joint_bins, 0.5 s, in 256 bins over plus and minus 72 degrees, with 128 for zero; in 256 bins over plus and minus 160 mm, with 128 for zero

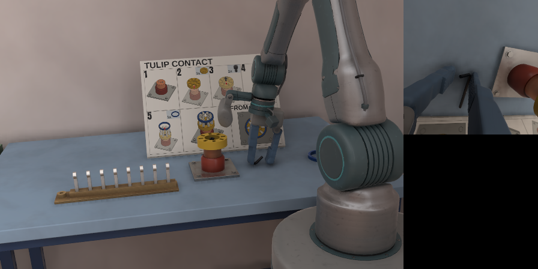R joints -7 18 127 16 34 2, 442 91 17, 1 16 -99, 14 98 16, 33. Torso joints 69. Camera -712 408 491, 94 -14 -32, -16 -99 -4

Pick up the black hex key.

128 128 128 128 128 128 93 128
